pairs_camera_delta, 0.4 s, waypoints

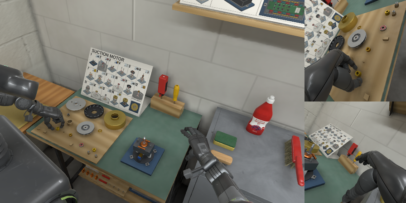R 143 184 911, -28 18 94, -12 -98 15, 96, tips 15 -12 123, 21 106 124, 4 106 125, -13 107 122, -28 104 102. L -494 132 1100, -7 77 64, -91 21 -35, 14, tips 15 -26 124, 15 -68 126, 7 -44 75, -10 -40 66, -21 -39 59. Base. Camera 868, 7 -76 -64

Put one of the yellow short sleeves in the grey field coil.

R: position x=+0 y=+0 z=+0 rotation rx=+0.0 ry=-0.1 rz=+0.1 thumb thumb_x=+0 thumb_y=+0 thumb_z=+0 ring ring_x=+0 ring_y=+0 ring_z=+0 | L: position x=+0 y=+2 z=+2 rotation rx=+0.1 ry=+0.0 rz=+0.0 grip=-6 thumb thumb_x=+0 thumb_y=-4 thumb_z=+0 index index_x=+0 index_y=+6 index_z=+0 middle middle_x=+0 middle_y=+0 middle_z=+0 ring ring_x=+0 ring_y=+0 ring_z=+1 little little_x=+0 little_y=+0 little_z=+0 | base forward=+0 left=+0 turn_left=+0.0
